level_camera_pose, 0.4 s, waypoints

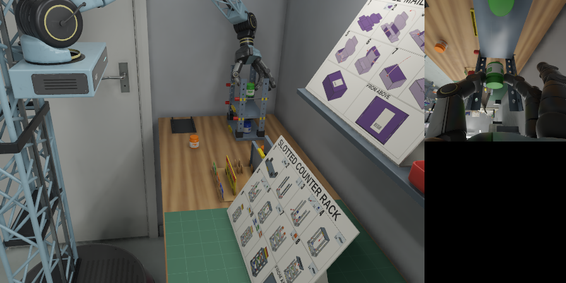R 178 474 1472, 9 86 -50, 98 -1 18, 34, tips 0 -31 175, 30 95 176, 0 27 178, -30 95 176. Base. Camera 1509, 1 45 89, 100 -3 0
R545619618509586450598499518034t500500500i500500500m500500500r500500500 B500500500

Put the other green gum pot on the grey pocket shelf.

R545633618510586450598499518019t500513496i500501500m500481493
